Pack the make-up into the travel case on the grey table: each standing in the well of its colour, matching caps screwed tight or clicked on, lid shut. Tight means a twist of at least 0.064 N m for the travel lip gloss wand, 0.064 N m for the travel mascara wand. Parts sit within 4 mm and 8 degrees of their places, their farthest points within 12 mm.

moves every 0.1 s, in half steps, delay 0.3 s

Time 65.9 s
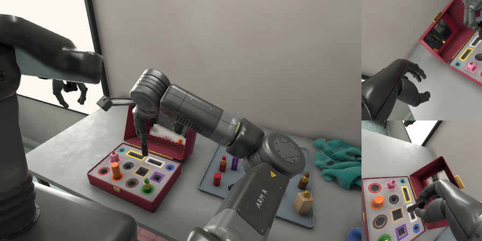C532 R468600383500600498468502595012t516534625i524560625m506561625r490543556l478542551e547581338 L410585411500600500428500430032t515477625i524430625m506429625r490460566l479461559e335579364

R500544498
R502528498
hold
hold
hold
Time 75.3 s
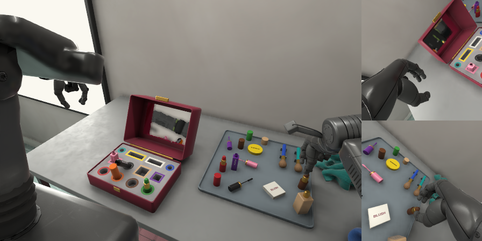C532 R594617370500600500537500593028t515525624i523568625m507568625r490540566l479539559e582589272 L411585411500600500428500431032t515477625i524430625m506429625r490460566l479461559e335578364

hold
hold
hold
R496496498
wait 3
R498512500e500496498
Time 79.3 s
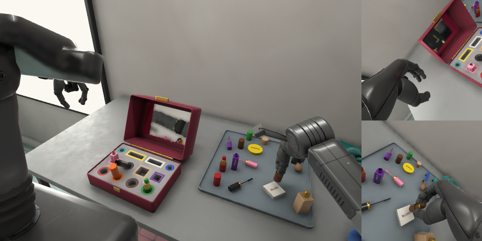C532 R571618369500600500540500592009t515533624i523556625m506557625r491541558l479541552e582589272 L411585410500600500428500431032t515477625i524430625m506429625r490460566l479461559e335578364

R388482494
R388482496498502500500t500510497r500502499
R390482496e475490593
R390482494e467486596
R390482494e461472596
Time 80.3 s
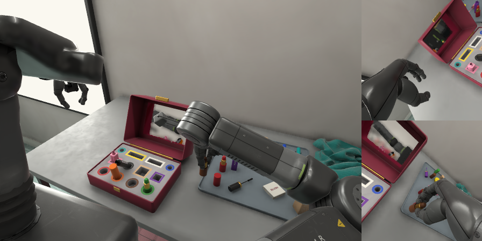C532 R514610367501600499542501591009t515533624i523556625m507558625r490543556l478542551e571582311 L411585411500600500428500431032t515477625i524430625m506429625r490460566l479461559e335578364

R390482494e405394553
R392482494500502502500e398412545
R394486494e396428539
R400496493498502500500e396446535
R424516496e419474530
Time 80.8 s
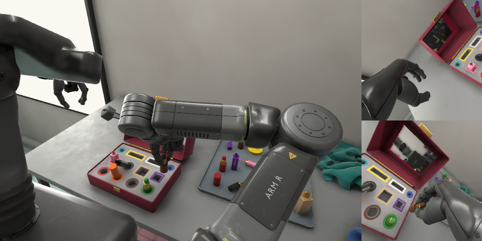C532 R485606366501600498543502590009t515533624i523557625m507558625r490543556l478542551e551557329 L411585411500600500428500431032t515477625i524430625m506429625r490460566l479461559e335578364

R458542496
R488550499
R500542496
R502526496
hold
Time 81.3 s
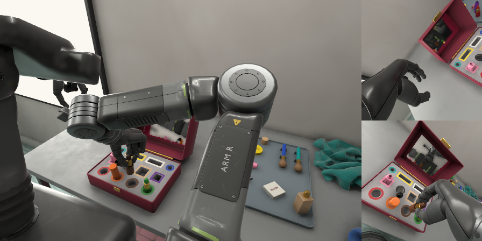C532 R462608365502600497544502590009t515533624i523557625m507558625r490543556l478542551e529546338 L411585411500600500428500431032t515477625i524430625m506429625r490460566l479461559e335578364

hold
hold
hold
hold
R502498498
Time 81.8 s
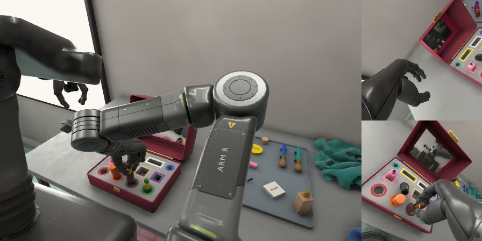C532 R462615365501600497544502590009t515533624i523556625m507558625r490543556l478542551e528549340 L411585411500600500428500431032t515477625i524430625m506429625r490460566l479461559e335578364

R504498498
hold
R504498498
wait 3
R500502496504500498500
R500508496506500494500
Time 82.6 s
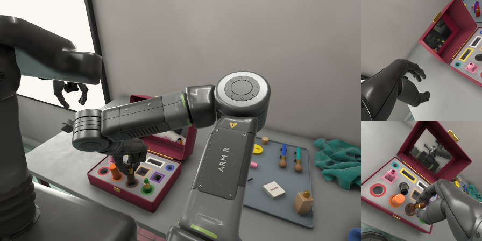C532 R463615365501600497544502590009t515533624i523556625m507558625r490543556l478542551e528549340 L411585411500600500428500431032t515477625i524430625m506429625r490460566l479461559e335578364

R500512496
R500512496
R502514496
R502516498
R502518498
R500520498
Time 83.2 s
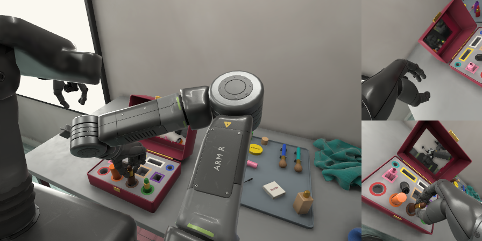C532 R463617365504600499544499590009t515533624i523556625m507558625r490543556l478542551e526550341 L411585411500600500428500431032t515477625i524430625m506429625r490460566l479461559e335578364

R500512496
Rm499494497
R502498498
hold
hold
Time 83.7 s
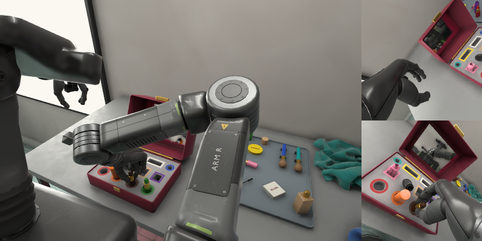C532 R463622365504600499544499590009t515533624i523556625m507558625r490543556l478542551e526553342 L411585411500600500428500431032t515477625i524430625m506429625r490460566l479461559e335578364

Rt500505499i500498499m500497499
R500500498t501500500i500499500m501500500
Rt500499500i500501500m500501500
R502496498t500499500i500502500m500502500
R502480498t500498500i500503500m500502500
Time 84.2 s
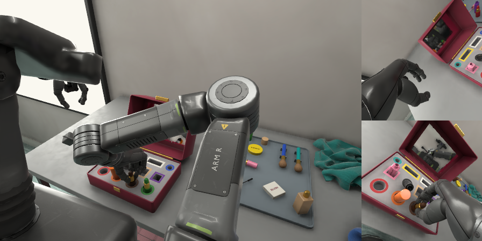C532 R463622365504600499544499590009t515533624i523557625m506557625r490543556l478542551e526553342 L411585411500600500428500431032t515477625i524430625m506429625r490460566l479461559e335578364

R502460498t500498500i500503500m500503500
R506440500t500494500i500509500m500508500r500498503l500498502
R518430503500496500500t500496500r500499503l501497503e527464471
R551444513500486500500r500498506l501498505
R583468524500478502500r500500504
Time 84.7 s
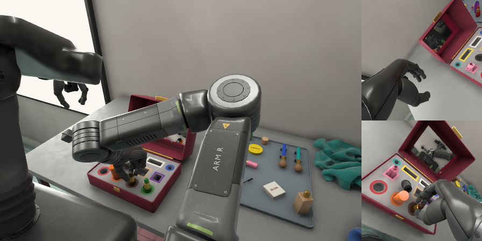C532 R463619365504600499544499590015t515530624i524560625m506560625r490543556l478542551e526551341 L411585411500600500428500431032t515477625i524430625m506429625r490460566l479461559e335578364

R606488531500472502500r500499503
R612498534500470502500r500500502l500500502
R610502532500470502500r500500502e606544420
R608502532500470502500r500500502l500500502e594542415
R610502532502470502500r500500502l500500502
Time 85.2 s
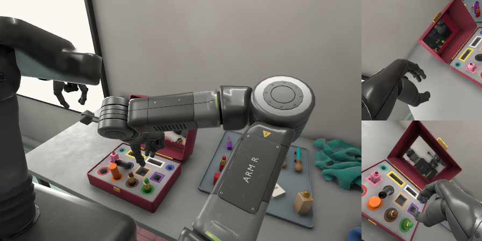C532 R478608370503600499531500595027t515526624i524568625m506568625r490541562l479539556e546550330 L411585411500600500428500431032t515477625i524430625m506429625r490460566l479461559e335578364

R612504532500470502500
R610504532500470500500r500499501
R608502534502470500500r500499501
R606502533502472502500
R600502529500472502500e520526461
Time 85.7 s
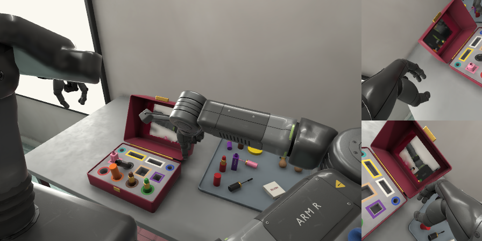C532 R506609379501600500505500600027t515526624i524568625m506568625r490541565l478539559e570562308 L411585410500600500428500431032t515477625i524430625m506429625r490460566l479461559e335578364

R581512524500478500500e511516477
R557524517502484500500
R530530508502490500500
R510526501
R500514498
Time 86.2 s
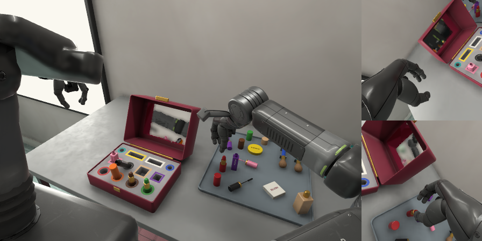C532 R532611387500600500481500598027t515526624i524568625m506568625r490540566l478539559e577570296 L411585411500600500428500431032t515477625i524430625m506429625r490460566l479461559e335578364

R498504498
hold
hold
hold
hold
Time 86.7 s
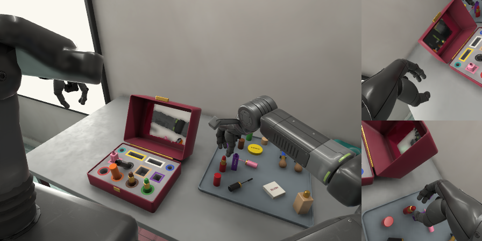C532 R536616389500600501477499597027t515526624i524568625m506568625r490540566l478539559e577573295 L411585411500600500428500431032t515477625i524430625m506429625r490460566l479461559e335578364

R498498498
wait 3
R500512498
R500528498
R500540498
R500540498
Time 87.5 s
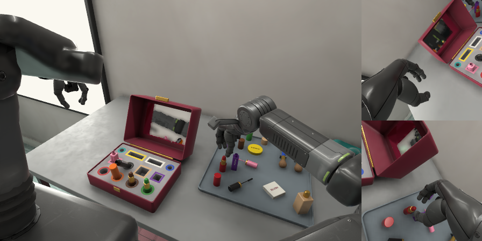C532 R536617389500600501477499597027t515526624i524568625m506568625r490540566l478539559e577573295 L411585411500600500428500431032t515477625i524430625m506429625r490460566l479461559e335578364

R500536496
R500528496
R500514498
hold
hold
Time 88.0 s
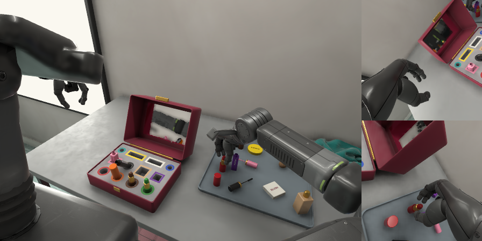C532 R536626389500600500476500597027t515526624i524568625m506568625r490540566l478539559e578577295 L411585411500600500428500431032t515477625i524430625m506429625r490460566l479461559e335578364

hold
R500500498t500504500i500495500m500495500
hold
R502500498t500504500i500495500m500495500
Rt500504500i500495500m500495500
Ri500495500m500495500
Rt500503500i500495500m500495500
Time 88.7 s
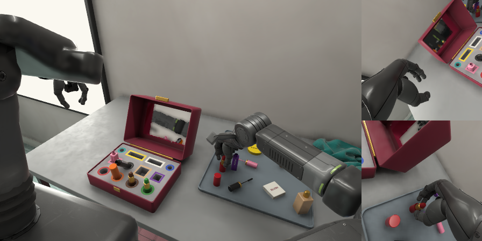C532 R535628389500600500477499597021t515529624i524564625m506564625r490540566l478539559e578578295 L411585411500600500428500431032t515477625i524430625m506429625r490460566l479461559e335578364

Rt500504500i500495500m500495500
Rt500499500i500495500m500497500
Rt500503499i499498499m500498499
Rt501509497i499498498m500497497r500500498l501500498
Rt501514496i499497498m500496497r500500497
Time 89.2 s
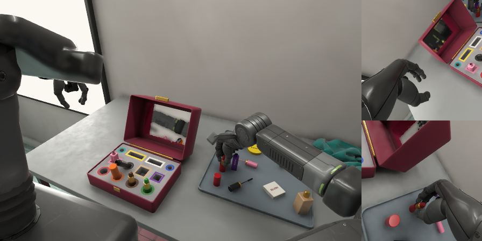C532 R536628389500600501477499597011t515532625i524558626m506558626r490540566l478539559e578578295 L411585411500600500428500431032t515477625i524430625m506429625r490460566l479461559e335578364

R498488498r500500497l501501497
R498472498t501511497i499495498r500500497
R488452497t501510497i499494498m500495498r500500497l501500498e496474504
R470442496r500500497l500500498e493470512
R446432493e489468521
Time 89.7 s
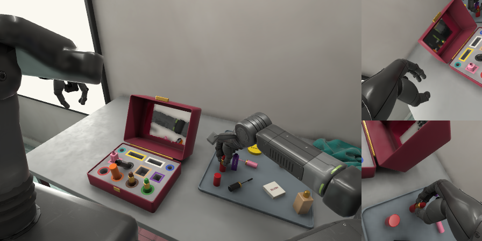C532 R536628389500600500477500597009t515534624i524558625m506557625r490540563l479539557e578578295 L411585411500600500428500431032t515477625i524430625m506429625r490460566l479461559e335578364

R427426490498498500500r500500497l500500498e484464531
R417422488e478456537
R413420488500496500500r500501498l500501498
R413422488
R413422488500498500500
